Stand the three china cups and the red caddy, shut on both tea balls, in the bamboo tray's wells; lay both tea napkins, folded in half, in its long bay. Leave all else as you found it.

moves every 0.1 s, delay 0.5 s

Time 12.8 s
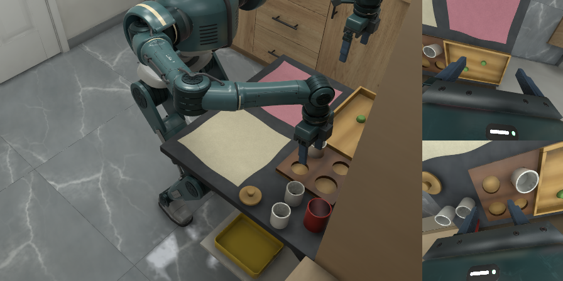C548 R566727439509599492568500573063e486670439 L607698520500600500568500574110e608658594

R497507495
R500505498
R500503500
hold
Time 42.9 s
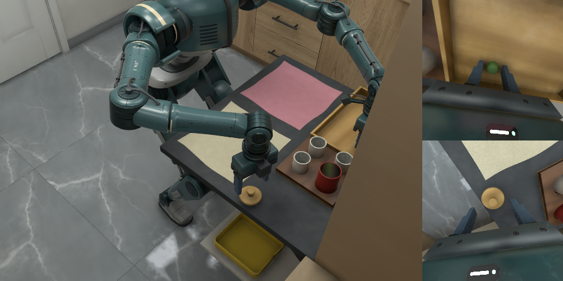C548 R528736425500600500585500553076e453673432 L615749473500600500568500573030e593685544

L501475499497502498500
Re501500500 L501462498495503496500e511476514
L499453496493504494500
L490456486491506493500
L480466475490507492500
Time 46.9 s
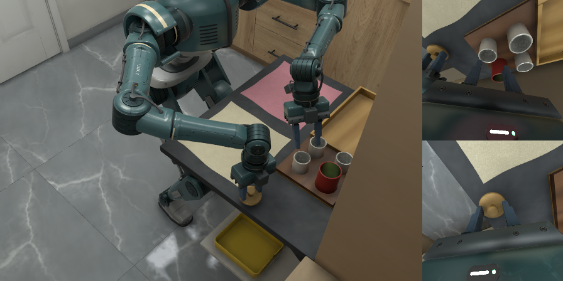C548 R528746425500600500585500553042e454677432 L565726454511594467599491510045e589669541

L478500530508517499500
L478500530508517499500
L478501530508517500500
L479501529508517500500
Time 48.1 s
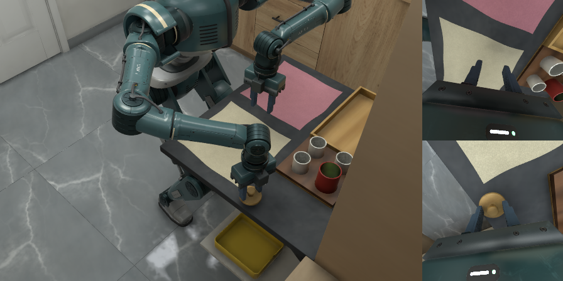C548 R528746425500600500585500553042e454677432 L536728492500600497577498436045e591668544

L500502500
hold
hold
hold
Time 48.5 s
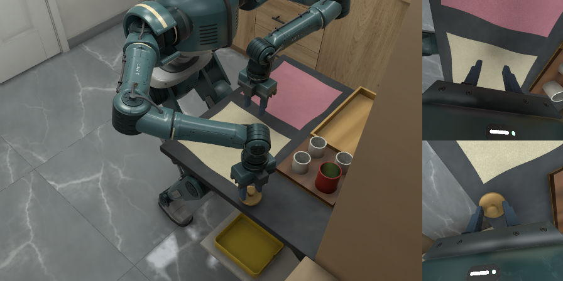C548 R528746425500600500585500553042e454677432 L534737495500600500573500432045e591671543

R500500500500500500470
hold
hold
hold
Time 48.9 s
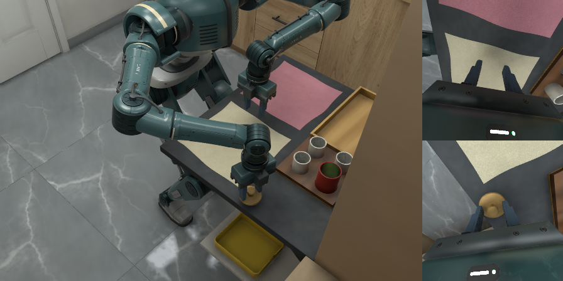C548 R528746425500600500585500553042e454677432 L534738495500600500573500432045e591671543

hold
hold
R500493500
R500482500
R501467500
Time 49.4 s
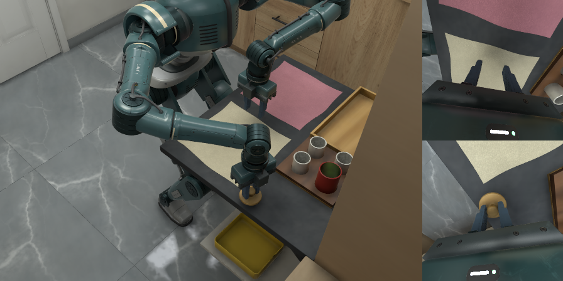C548 R528746425500600500585500553022e454677432 L534737495500600500573500432045e591671543

R501455500
R508452502
R521456503
R535469505
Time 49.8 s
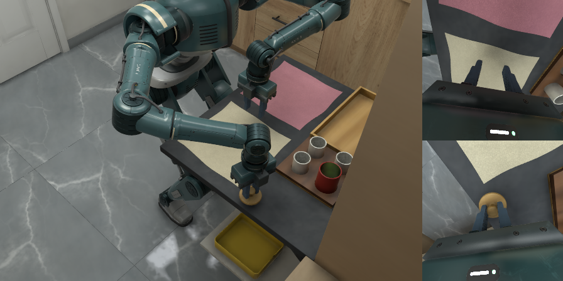C548 R528744425500600500585500553022e454675432 L534737495500600500573500432045e591671543

R545485507
R551495508
R553500509
R553501509
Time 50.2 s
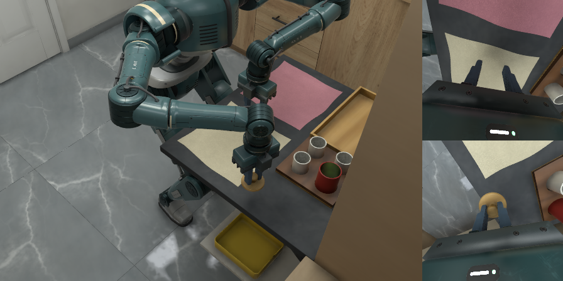C548 R530725425501600500585500553022e457669433 L534737495500600500573500432045e591671543

R553501508
R551501508
R547501507
R535503505
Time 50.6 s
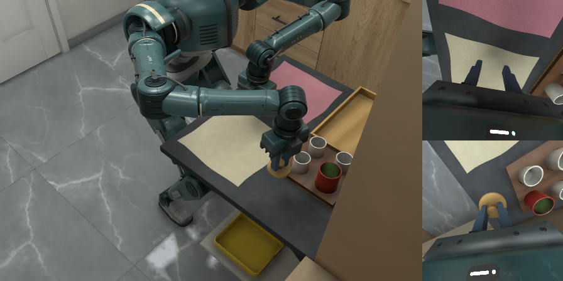C548 R550718429500600500585500553022e479667437 L534737495500600500573500432045e591671543

R521507503
R509508500
R503506499
R501504500
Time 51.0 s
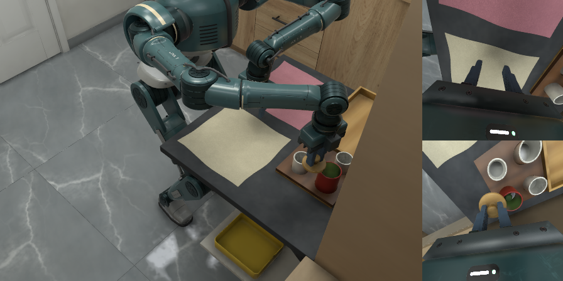C548 R573719432500600500585500553022e502668449 L534737495500600500573500432045e591671543

hold
hold
hold
R500505500
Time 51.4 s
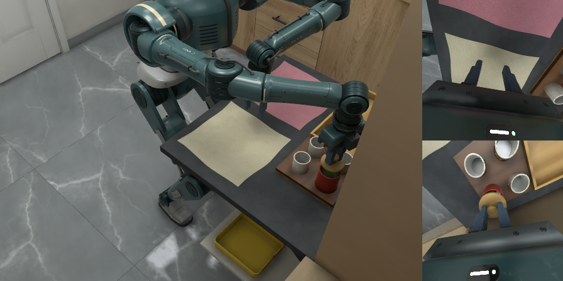C548 R581721434500600500585500553022e508670454 L534737495500600500573500432045e591671543

R500511501
R499513501
R499513501
R500513500
R500513500
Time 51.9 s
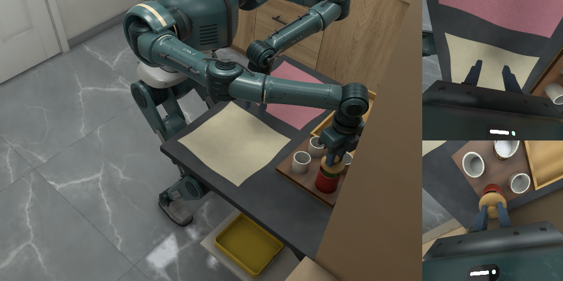C548 R581722434500600500585500553022e508671454 L534737495500600500573500432045e591671543

R500515501
R500516501
R500517501
R500514501
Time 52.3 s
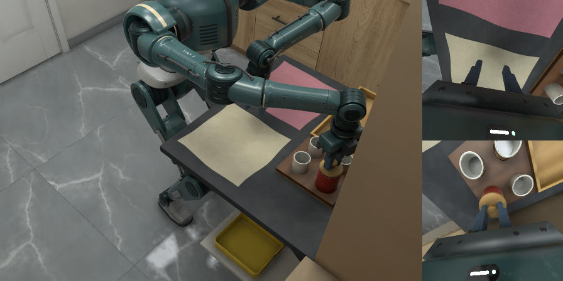C548 R581727434501600500585500553022e508673453 L534737495500600500573500432045e591671543

R500509501
R500503500
R500502500
hold
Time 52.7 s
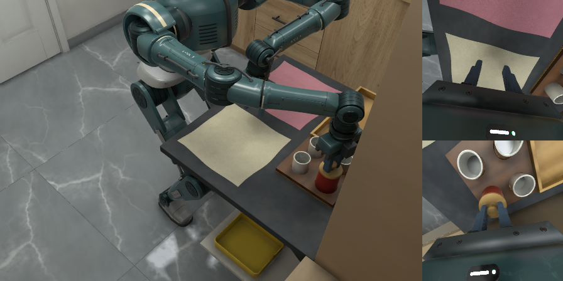C548 R581728434501600499585499553022e508674453 L534737496500600499573499432045e591671543

R500502501
hold
hold
R500502500500500501524
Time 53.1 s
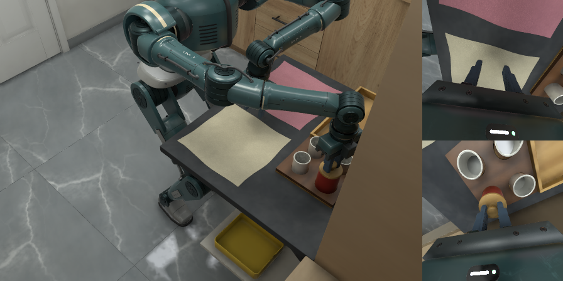C548 R581728434501600500585500553022e508674453 L534738495500600500573500432045e591671543

hold
hold
R500502501
hold
hold
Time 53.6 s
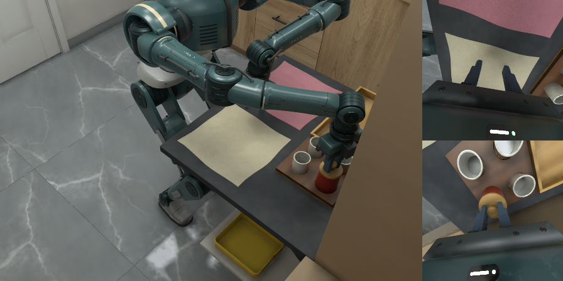C548 R581728434500600499585500553026e508674453 L534737495500600499573500432045e591671543

R500496500501500500500
R500484500501502500500
R495477502500507500500
R484479507500513500500e479484484
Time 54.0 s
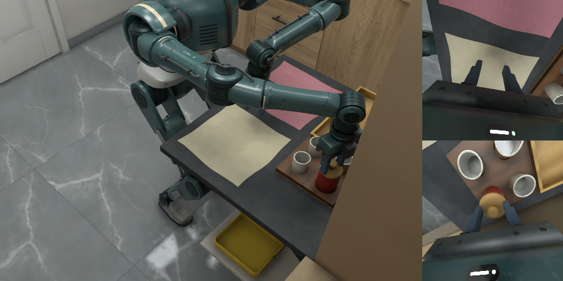C548 R581728434500600499585500553045e508674453 L534737495500600500573500432045e591671543

R472487509500518500500e464485475
R463494512500519500500e458488473
R460499514500519500500
R459500515500519500500
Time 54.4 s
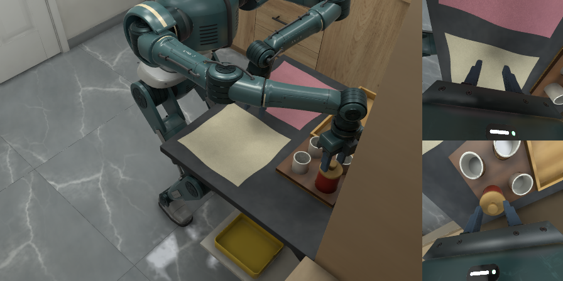C548 R580723434500600500587500549046e507671453 L534737495500600500573500432045e591671543

R458500515500519500500
R458500514501518501500
R458501514501519501500
R458500515500519500500
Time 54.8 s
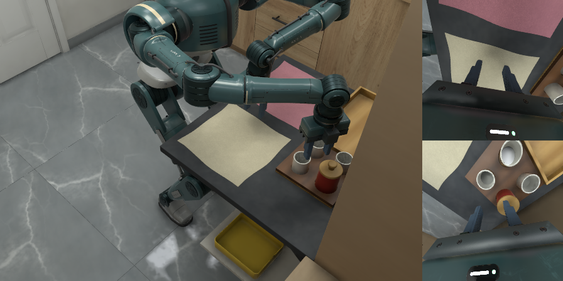C548 R566719439500600499597500523046e490665442 L534737495500600500573500432045e591671543

R458500515500519500500
R458500515501519501500
R458500515501519501500e463498498
R458500515500518500500e462498500
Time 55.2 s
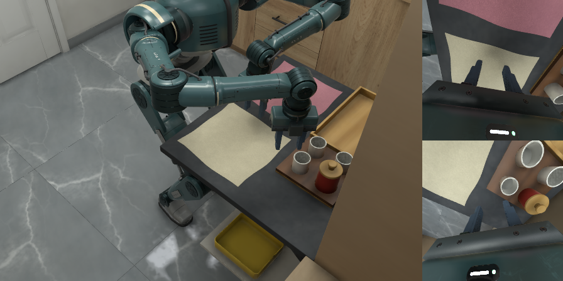C548 R547719446500600500600500495046e473664436 L534737495500600500573500432045e591671543

R459501514500518500500
R461503513501519501500
R465507512501519501500
R469512511500519500500
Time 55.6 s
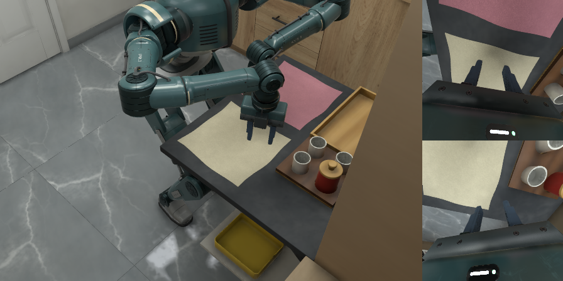C548 R529719452500600500594500467046e456664434 L534737495500600500573500432045e591671543

R474521509500514500500
R480532507500506501500
R486533505
R493525503500500500500
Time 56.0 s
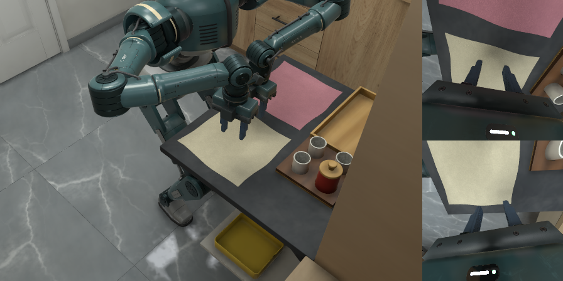C548 R512720458500600500582500442046e440666435 L534737495500600500573500432045e591671543

R498515501
R500508500
hold
R500501500
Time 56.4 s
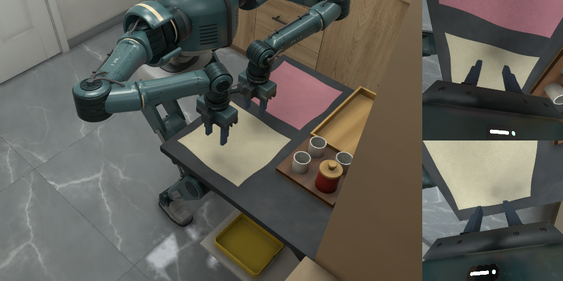C548 R503732461500600500573500432046e432671436 L534737495500600500573500432045e591671543

hold
hold
hold
R501511501e503499499 L501511499
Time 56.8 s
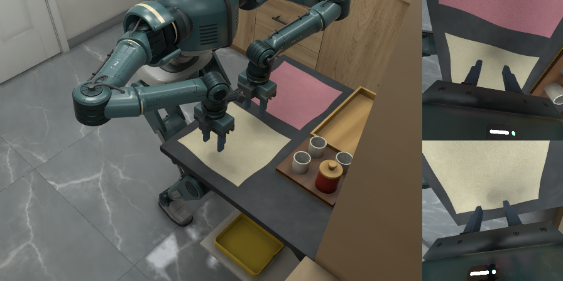C548 R502737462500600500573500432046e432673436 L534737495500600500573500432045e591671543

R502522502 L503522498
R502526501 L503525498
R501524501 L501522499
R500518501 L500518500
R500512500 L500512500
R500508500 L500508500
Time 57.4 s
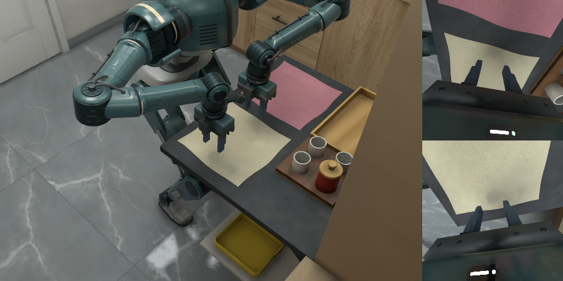C548 R502740462500600500573500432046e433674435 L534741495500600500573500432045e591674542

R500506500 L500506500
L500504500
hold
R499506500
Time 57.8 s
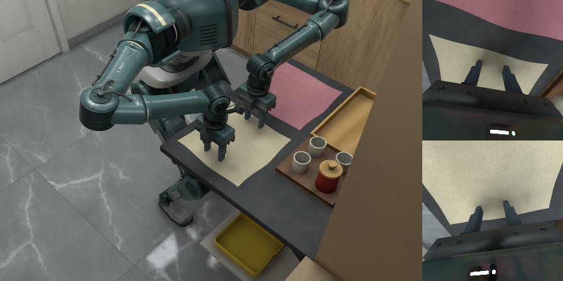C548 R503749462500600500573500432046e435677435 L535750495500600500573500432045e591678542

hold
R500506500500500501490 L500504500500500500490
R500506500500500501490 L500505500500500500490
R499507500500500500490 L500505500500500500490
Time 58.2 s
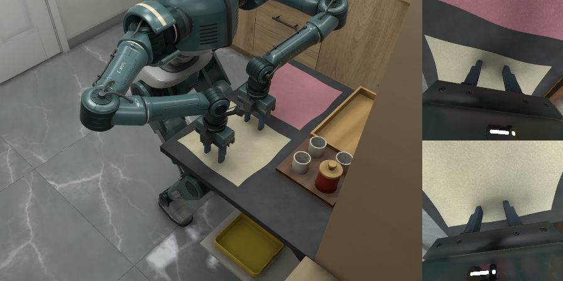C548 R503750462500600500573500432046e435677435 L535751495500600500573500432045e591679542

R499507500500500500490 L501505499500500500490
R499507500500500501490 L501505499500500500490
R500507499500500500490 L501505499500500500490
R500507499500500500490 L501505499500500500490
R500507499500500501490 L501505500500500500490
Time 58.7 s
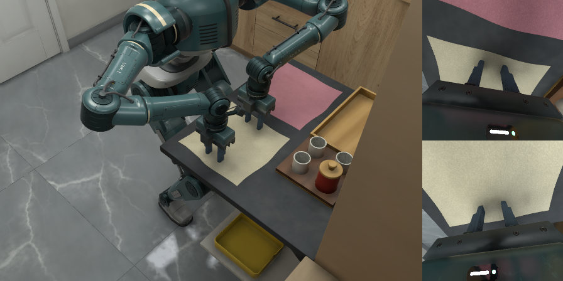C548 R503750462500600500573499432033e435677435 L534751495500600500573500432036e591679542

R500506498500500501492 L501505500500500500490
R500504498500500500494 L502504500500500500491
R499503499 L502502500500500500494
R499502500 L501502500500500500495
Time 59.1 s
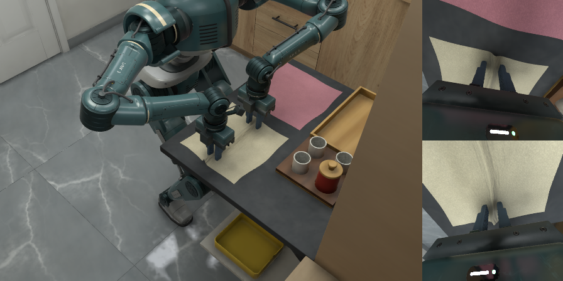C548 R503750463501600500574500432016e435677435 L534751495500600500573500432022e591679541

hold
hold
R499490500 L501490500
R499477500 L501476500
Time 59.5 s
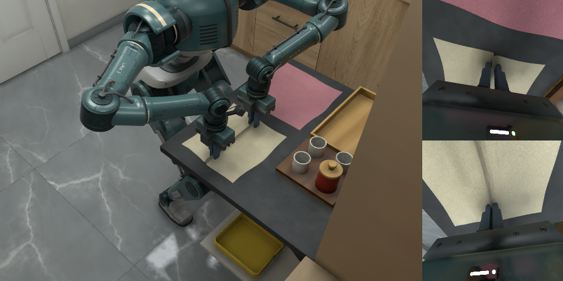C548 R503750462501600500574499432002e435677435 L535751495500600499573500432004e591679542

R500462500500500500495 L500462500e501476503
R500452500 L500453501
R500447500e495481503 L500448500
R502448501e500478503 L501448501
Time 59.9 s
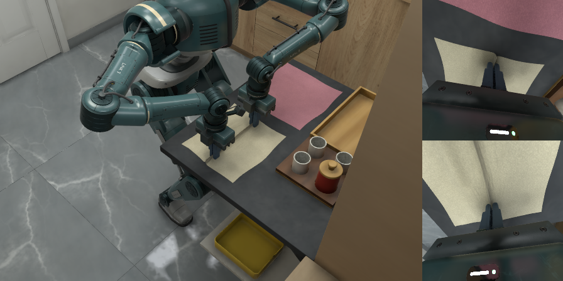C548 R503749462500600500573500432002e435676435 L535749495500600500573500432002e591678542

R510452505 L509452505500500499500
R520459511500500500500 L519459511
R533474518499500499500 L532474518499500499500
R542489523498500498500 L541489524498500498500
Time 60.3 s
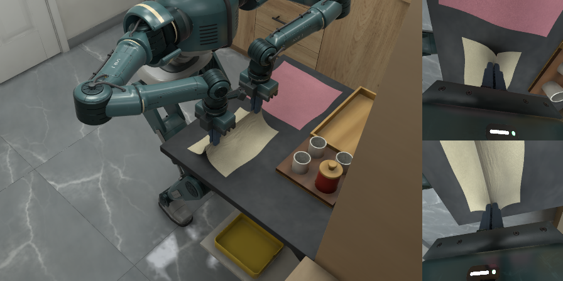C548 R503729462501600500574499432002e432670436 L535730495500600499573500432002e592667544

R547498526498500498500 L545498526498500498500e523499544
R547500526498500497500 L546500526499499497500
R547500526498500497500e555486510 L546500527499499497500
R547501526498500497500e552488513 L546501527498500498500
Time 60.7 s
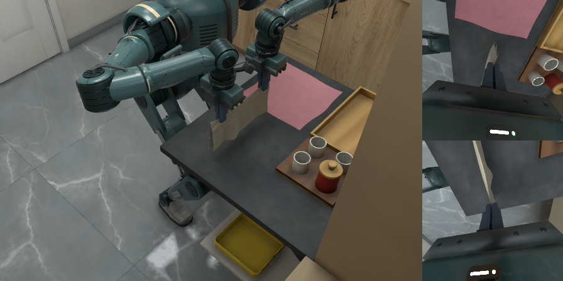C548 R511712467501600499574498432002e443660435 L543712499501600498573498432002e596659553

R547501525498499497500e551492517 L546501526498500498500
R546501525498499497500e548495519 L546500526498500497500
R547500523498500497500e546497522 L546500524
R549500520498500497500e543499524 L548500520498500497500
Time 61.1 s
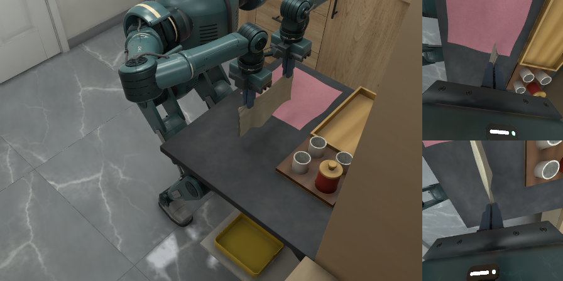C548 R531711478504600496573494432002e468654437 L563711511505600496574494433002e606660573

R551500512497500496500e538502524 L550500512497499496500
R552501502496500495500e532503523 L552500503497499496500
R552501490495500494500e526504520 L551500491496500495500
R551500480494499493500e521505517 L550500481494500493500
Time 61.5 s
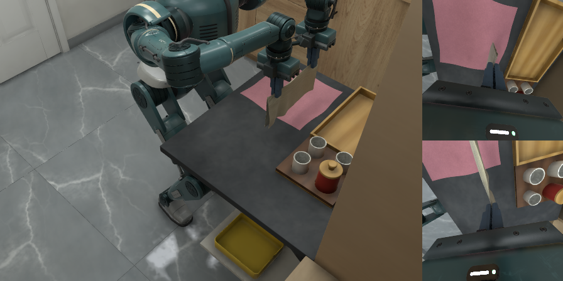C548 R552711489507599493574490433002e490651446 L583712523507599493573490433002e609664595

R548500472494499493500e517506514 L547500473494500493500
R545500467494500493500 L545500469494500493500
R544500464494500493500 L544500466494500493500
R543500465494500493500 L543499466494500493500
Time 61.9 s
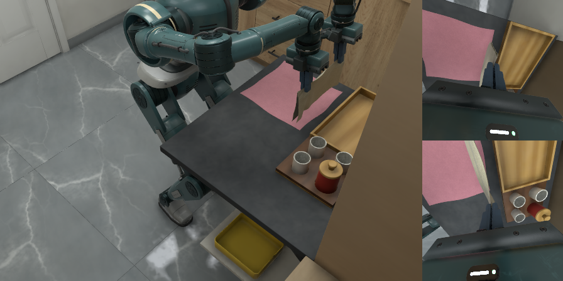C548 R575711491513598487573482434002e505652457 L605712524513598488573482434002e609667605

R541500467494500494500 L541499467494500494500
R537500469494500495500 L537499470494500494500e500501476
R527500476496500495500 L527499477496500495500e499499482
R517500484497500497500 L516499485497500497500e499499488
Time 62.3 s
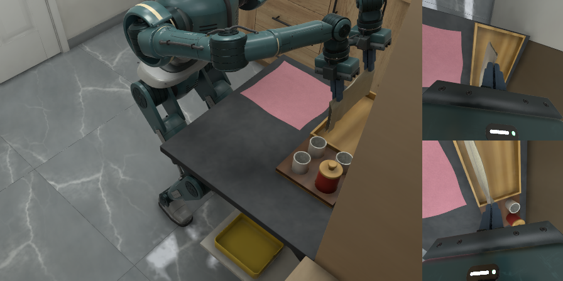C548 R595711479523595480571470436002e513656463 L626712512522595480570470436002e610669598

R509499490498500498500 L508499491
R505500495 L504499495499500499500
L501499497499500499500
hold
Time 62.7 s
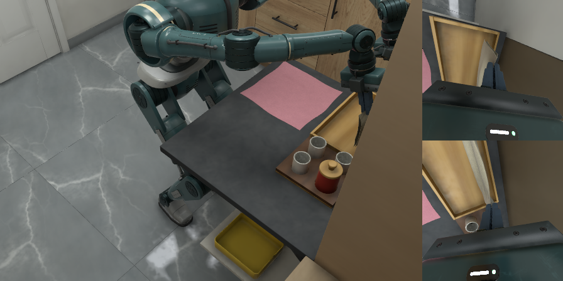C548 R611711468530592473568460438002e520661471 L642712501530592473568460438002e610669588

hold
hold
hold
hold
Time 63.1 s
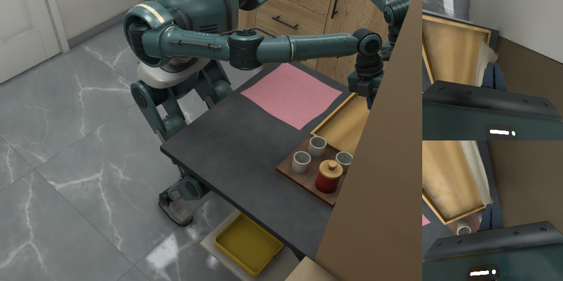C548 R614711465531591472567458439002e522663473 L644711498531591472567458439002e610669586

hold
hold
hold
hold
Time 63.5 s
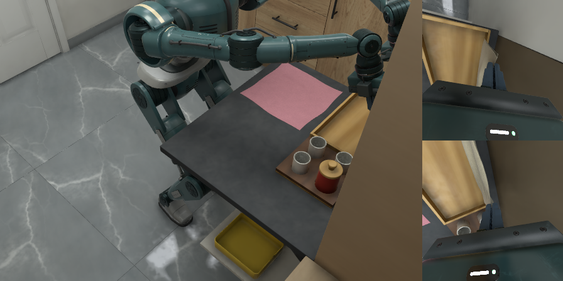C548 R614711465531591472567458439002e522663473 L644711498531591471567458439002e610669586

hold
hold
hold
hold
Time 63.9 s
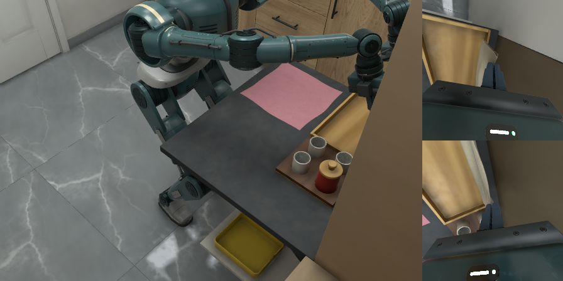C548 R614711465531591472567458439002e522663473 L644711498531591471567458439002e610669586

R500511499 L501511500
R501522498499500499500 L502523499499500499500
R500529499498500498500 L501530500
R497529502498500498500 L498530502498500498500
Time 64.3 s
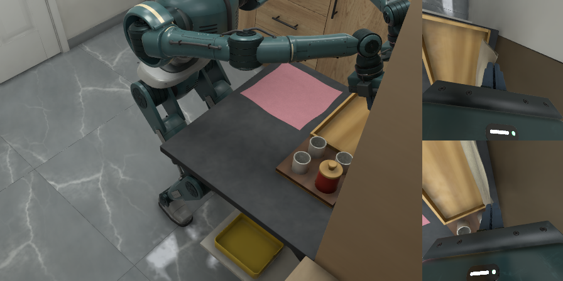C548 R614711465531591472567458439002e522663473 L644711498531591471567458439002e610669586

R491527507497500497500 L493527507497500497500
R487524511496500495500 L488524512496500496500
R485521513495500495500 L485522514495500495500
R484520514495500495500 L484521515495500495500
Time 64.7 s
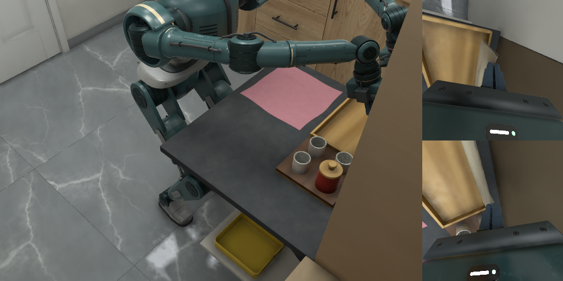C548 R614719464532590471566456439002e521666471 L645720498532590471567457439002e610673587

R483520515495500495500 L483520516495500495500e498506523
R483519515495500495500 L483520516496500495500
R483516515496500495500 L484517516496500495500
R484514515496500495500 L484515516496500495500
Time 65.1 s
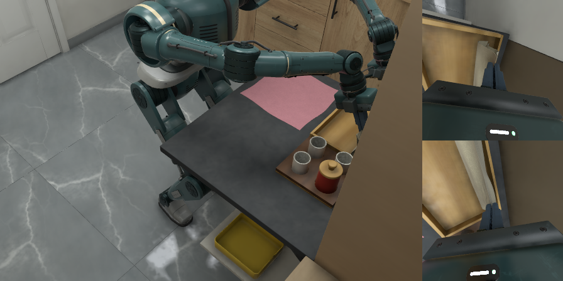C548 R609730469538586466564449442002e518667466 L640731502538586465564449442002e611678596

R484512514496500496500 L484512515496500495500
R485510514496500496500 L485511514496500496500
R489507510497500497500 L490508510497500497500
R494505506 L494504506
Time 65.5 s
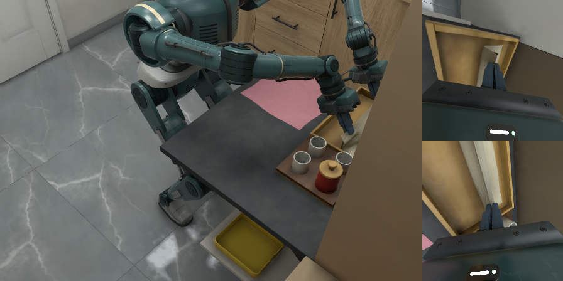C548 R601738475545580460559440446002e516666463 L633739509544580460559440446002e610682605

R498503502499501500500 L497502502
R499501500
hold
hold
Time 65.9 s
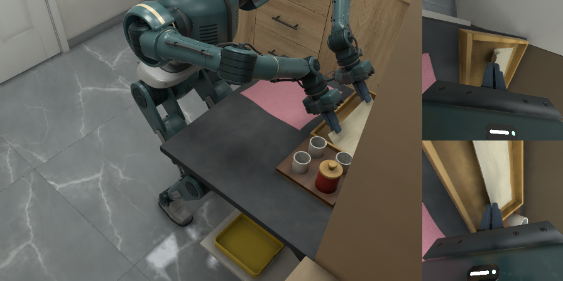C548 R595743481550575456556434450002e516667463 L626744515549575455555433450002e608685612

R500499500500500500512 L500500500500500500511
hold
R500500500
hold
R499499501 L499498501
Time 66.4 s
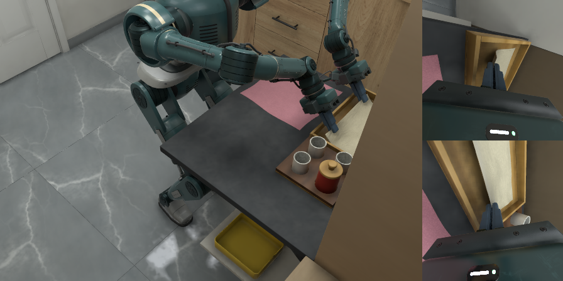C548 R594743482549574455555433450002e517667464 L626744515549575455555433450002e608686612

R495493505e499491501 L495492505
R490485510501500501500 L490485510501500501500
R484479515505500505500 L485480515505499505500
R479479518509500510500 L480480518509500509500
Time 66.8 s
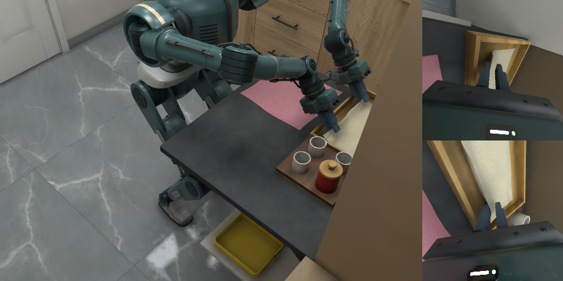C548 R594743482549574455555433450014e517667464 L626744515549574455555433450013e608686612

R473486523511500512500 L473486523511501512500
R467495529513501514500 L467495529513501514500
R464502531513501514500 L464501531513500514500
R463505532513500514500e497502496 L463504531513500514500e498493507
